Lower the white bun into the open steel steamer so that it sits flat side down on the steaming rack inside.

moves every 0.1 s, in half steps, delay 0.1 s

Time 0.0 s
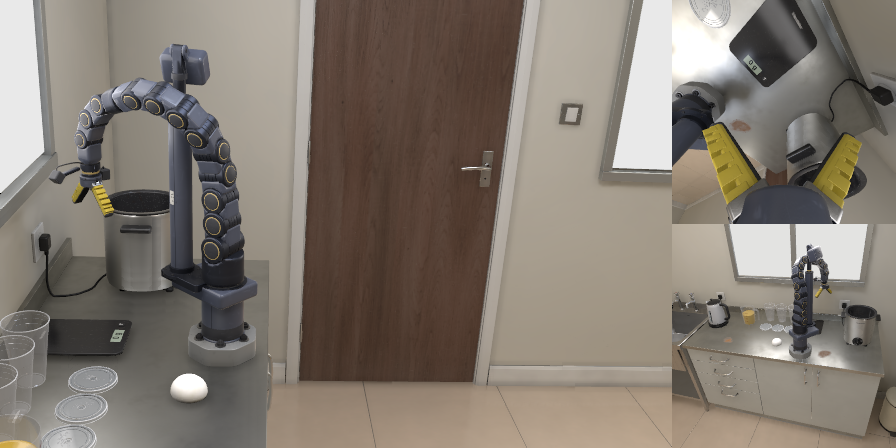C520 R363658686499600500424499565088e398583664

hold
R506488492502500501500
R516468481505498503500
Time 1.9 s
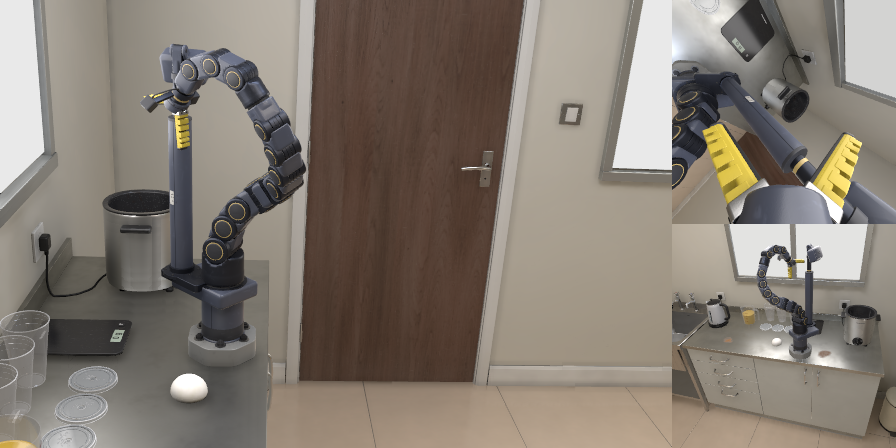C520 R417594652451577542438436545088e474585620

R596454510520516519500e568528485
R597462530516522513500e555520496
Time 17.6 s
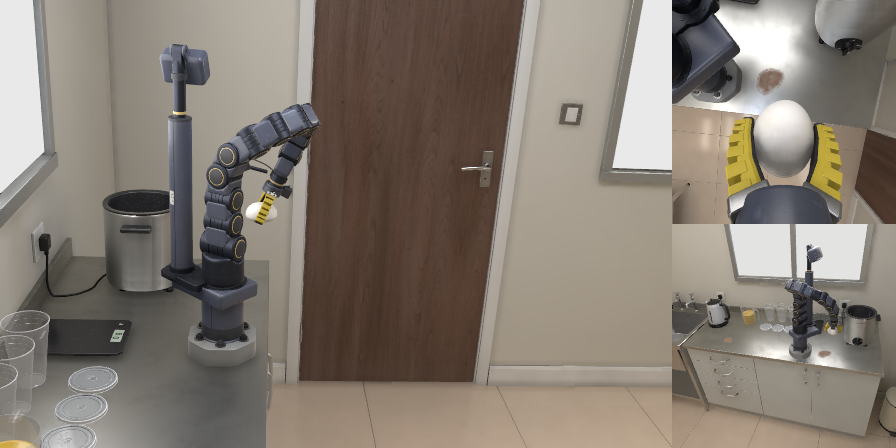C520 R459667724458591495489501599059e487595687

R421478559500488500500
R419478558500488500500
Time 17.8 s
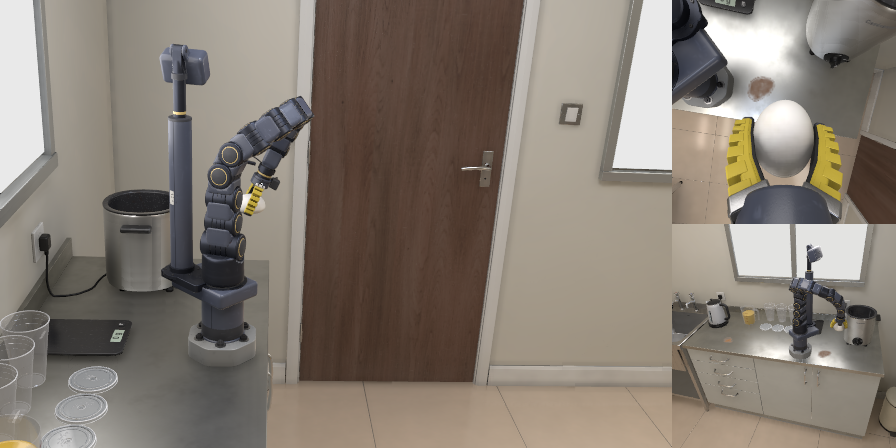C520 R448664733459591492483500599059e479592700

R415480554502490501500
R413482553502492501500
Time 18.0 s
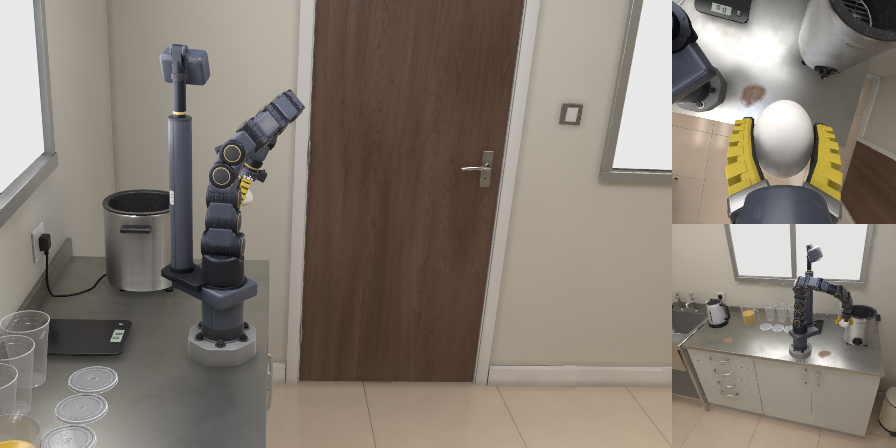C520 R441662738459591491479501598059e476591704

R411486547499492502500e436498560
R411488545499492502500e435502555
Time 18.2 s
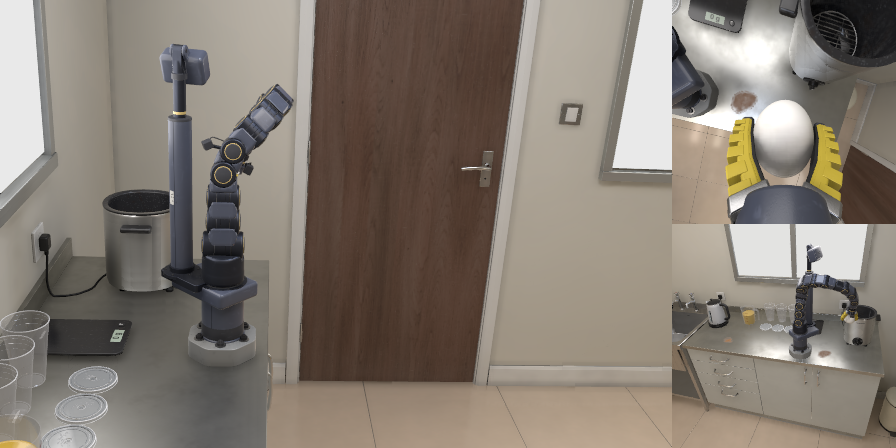C520 R431660744459591490476500597059e469590710

R407488538500492500500e428500549
R406492536502494501500e423500542
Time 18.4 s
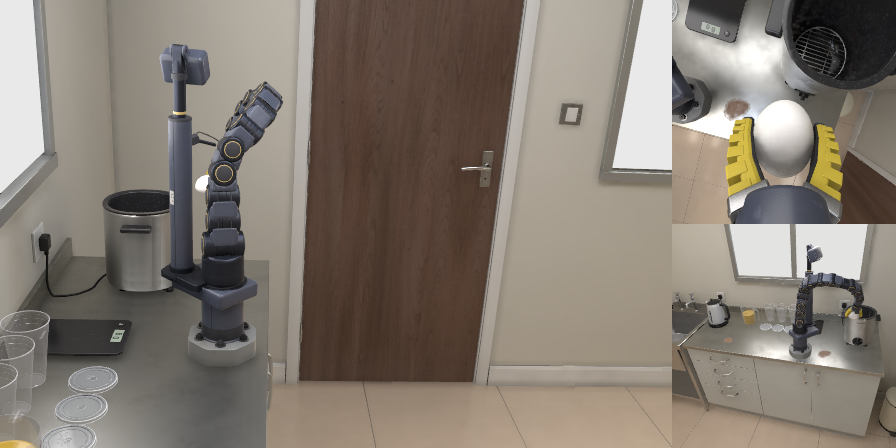C520 R421658749459590487473501596059e461590717

R403498528501496503500e421504537
R402498522501496503500
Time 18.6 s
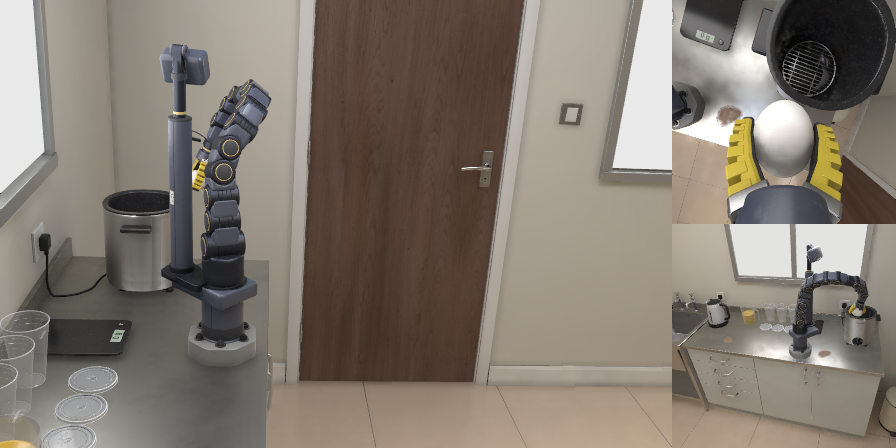C520 R410657753459590487470501595059e453590722

R400506512500496500500
R404514508500498500500
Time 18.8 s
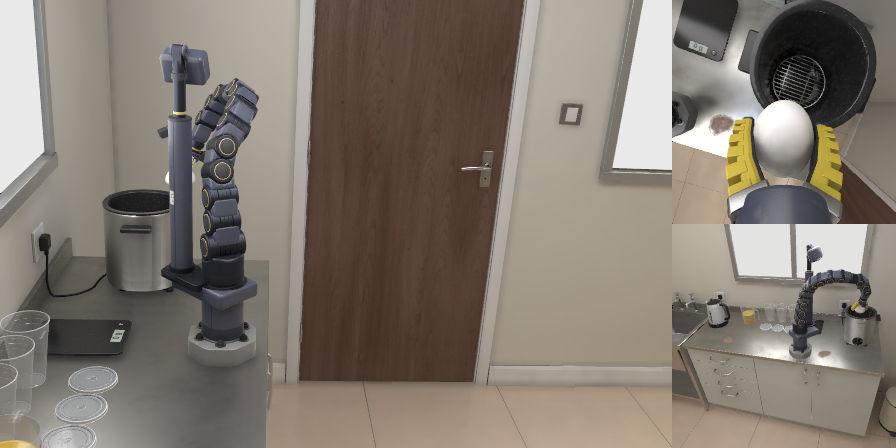C520 R399657755459590486468500595059e443591725

R414524502502498501500
R428532495
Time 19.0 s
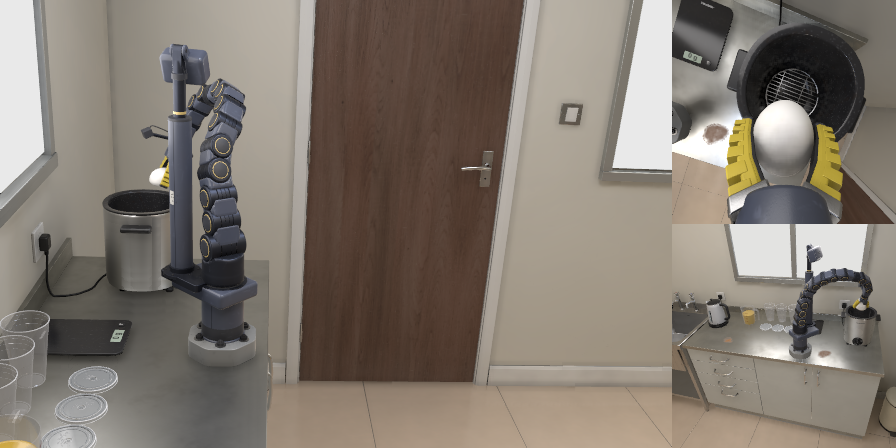C520 R388658756459590485467501595059e434592728

R446528495501500498500e444508505
R463522497e453504501
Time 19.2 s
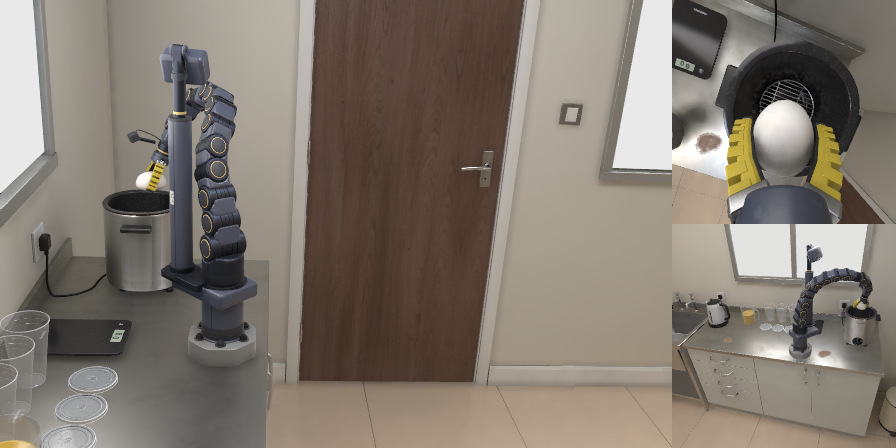C520 R380662756459590486467500594059e427594729

R479516498e472506502
R487506498
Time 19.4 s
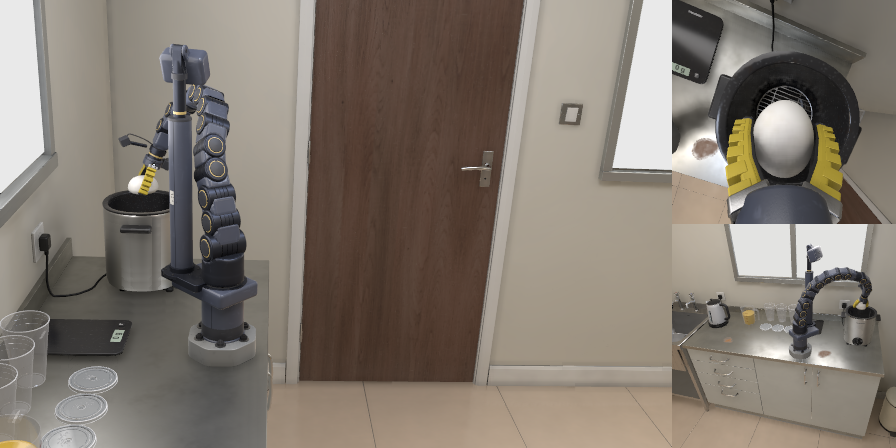C520 R375665756460591486467500594059e421595729

R496502500
hold
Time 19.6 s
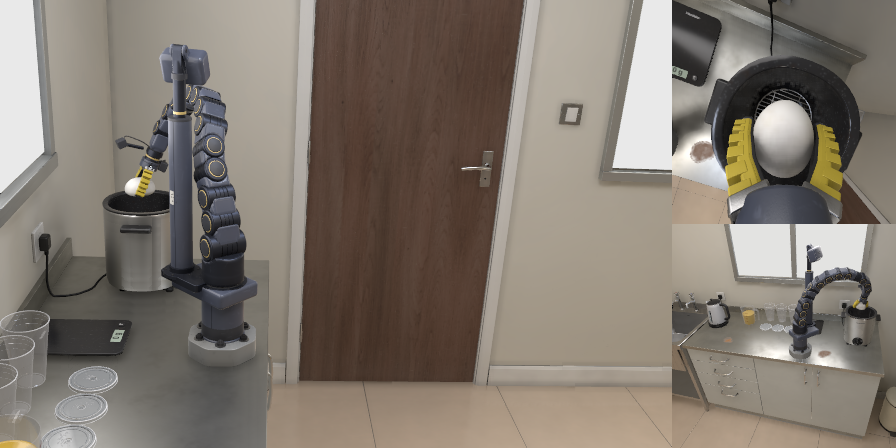C520 R373666755460591486467500594059e420595729

hold
hold
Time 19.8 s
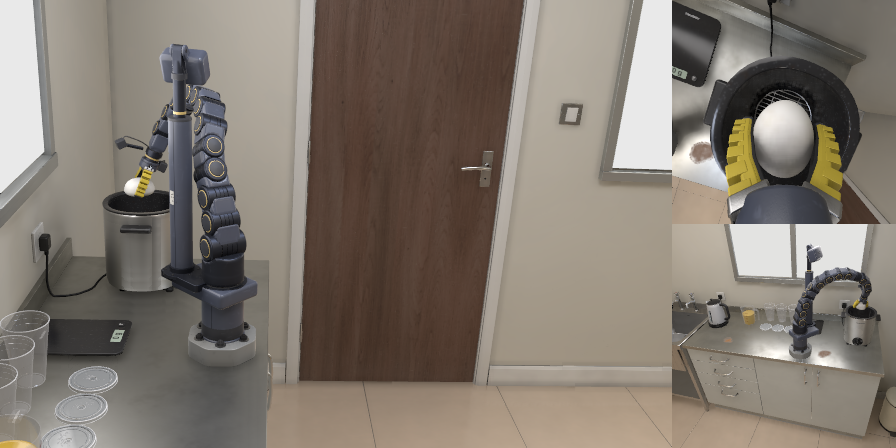C520 R373666755460591486467500594059e419595730

R500522500
R498548504
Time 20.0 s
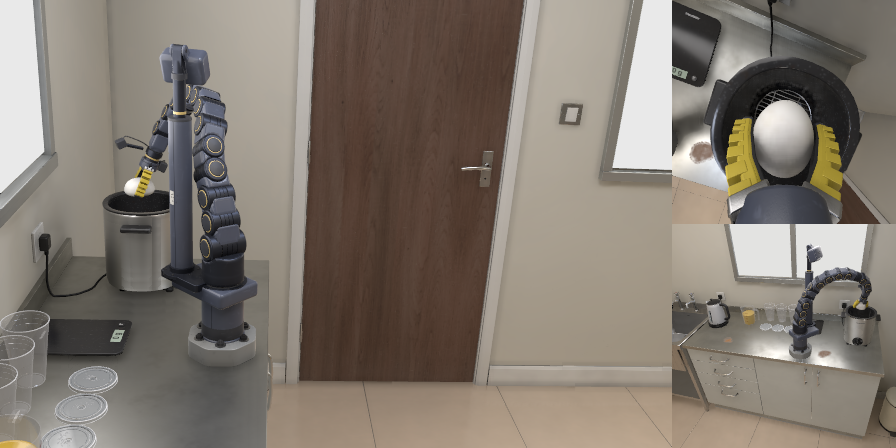C520 R373666755460591486467500594059e419595730

R497566505
R497578505e477542524
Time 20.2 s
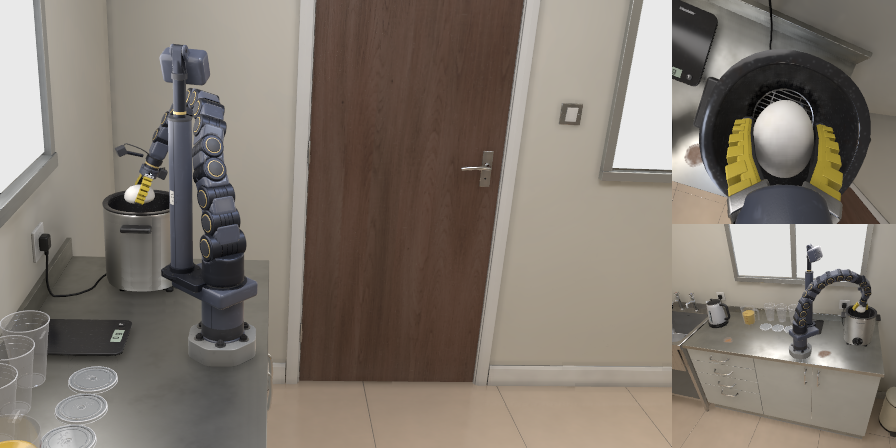C520 R373675756460591486467500594059e418601733

R498584504e472548524
R499582506e479552525
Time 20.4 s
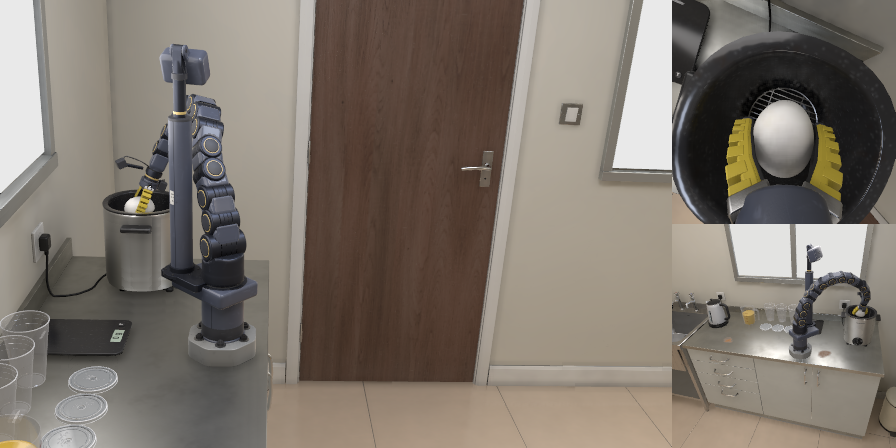C520 R373682756460591485466500594059e416603734

R498582504e480554526
R498578504
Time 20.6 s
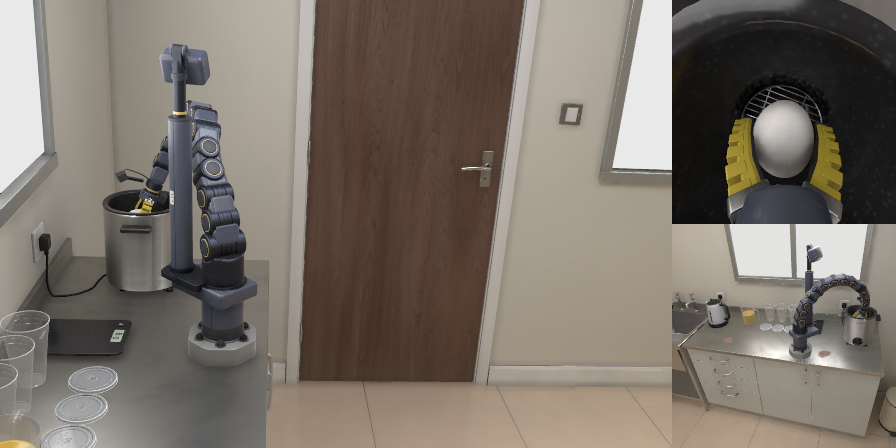C520 R372691757460591485466500594059e414609737

R500562500
R500544500
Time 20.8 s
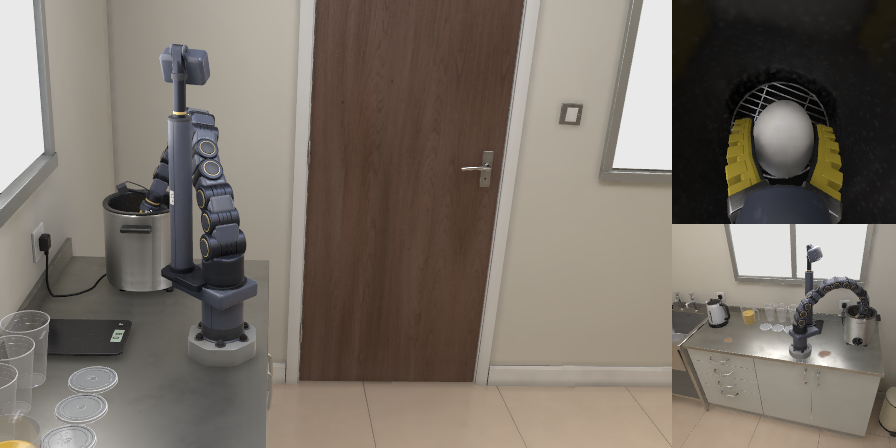C520 R372700757460591485466500594059e412615740

R500522500
hold
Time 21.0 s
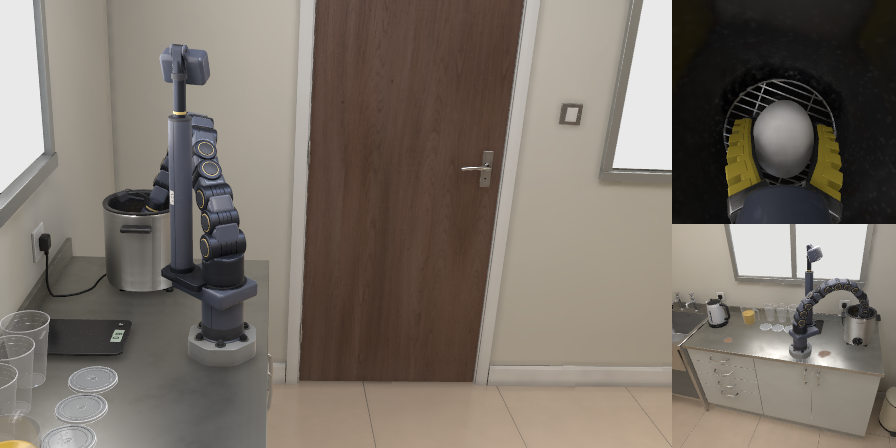C520 R372704757460591486467500594059e411619741

hold
hold
R500500500
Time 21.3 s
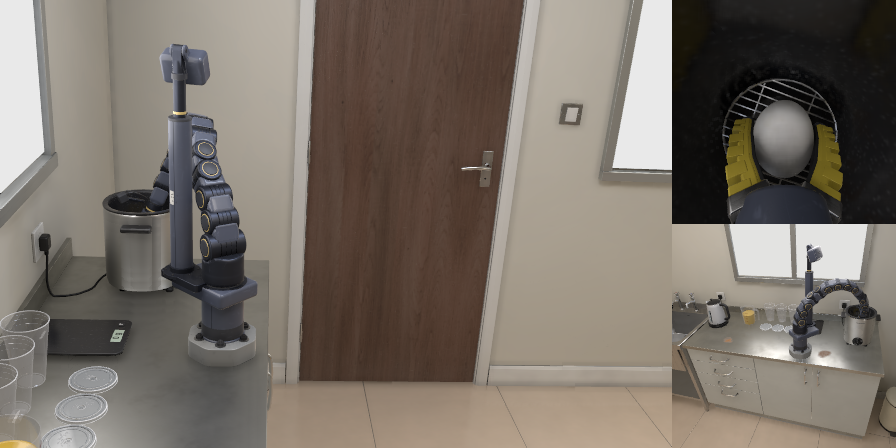C520 R372704757460591486467500594059e411620742

R500504500
R500508500
R500510500
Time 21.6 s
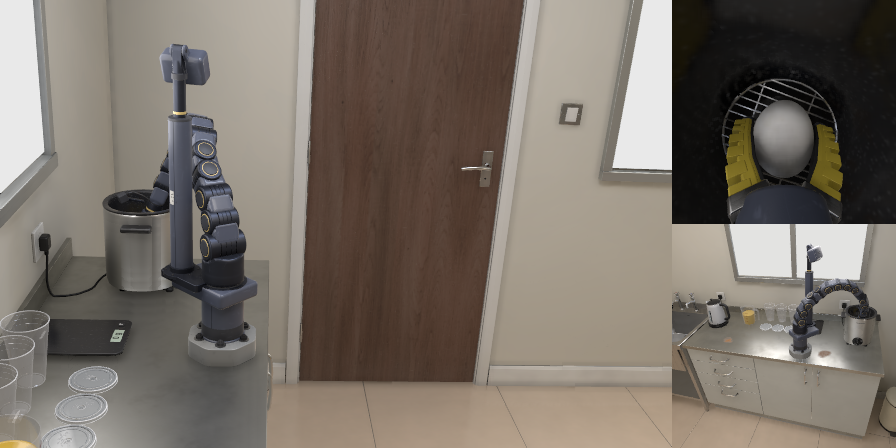C520 R372705757460591486467500594059e411620742

R500510500
R500510500
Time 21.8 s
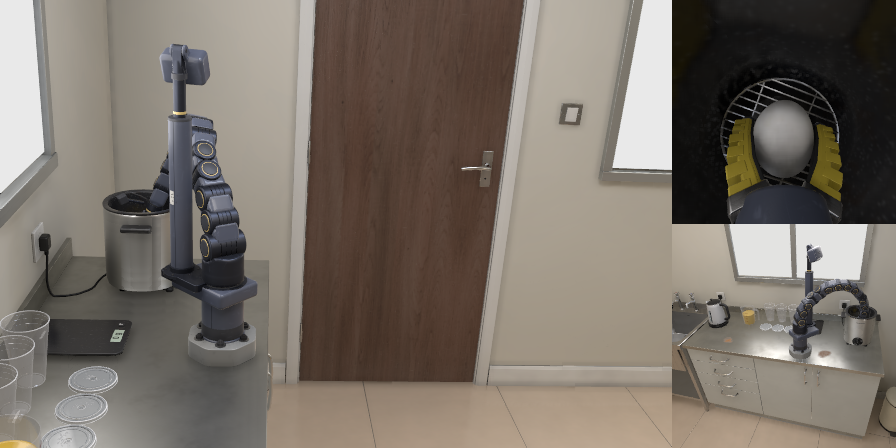C520 R372706757460591486467500594059e411621742

R500508500
R500508500
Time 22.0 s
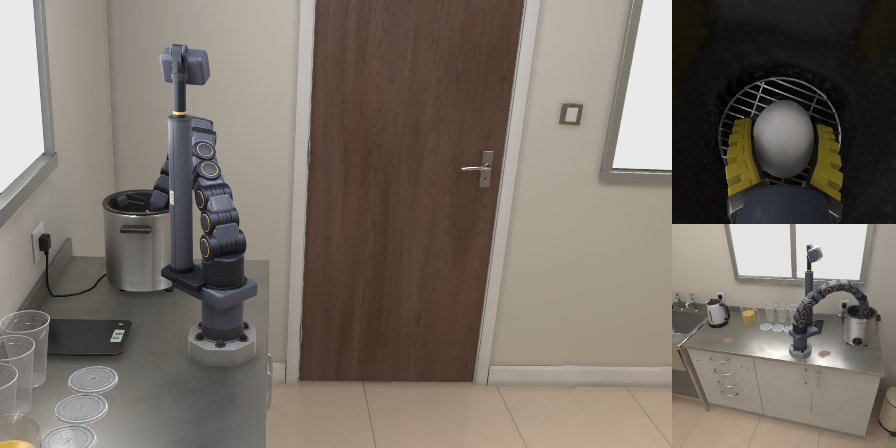C520 R372707757460591486467500594059e411622742

R500500500
hold
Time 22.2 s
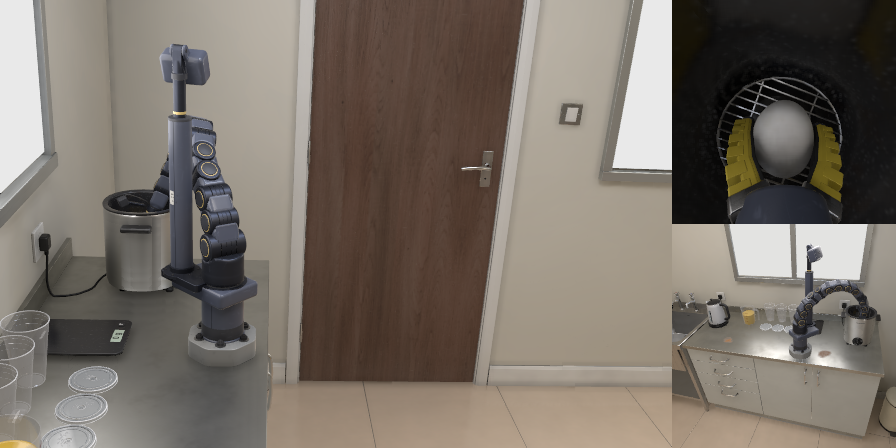C520 R372707758460591486467500594059e411622742

hold
hold
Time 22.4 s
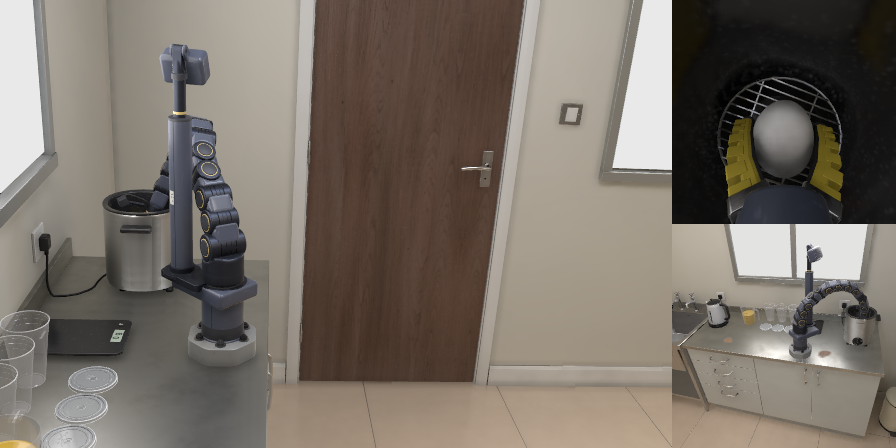C520 R372707757460591486467500594059e411622742

hold
hold
R498498499500500500515
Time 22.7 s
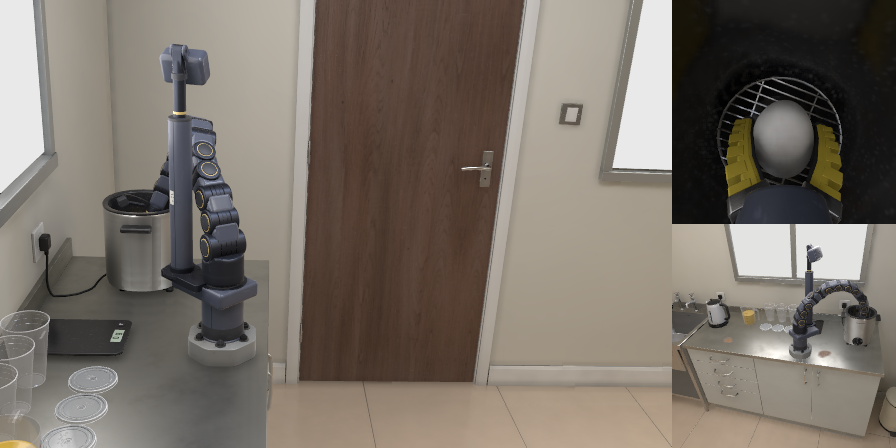C520 R372707757460591486467500594059e411622742

hold
hold
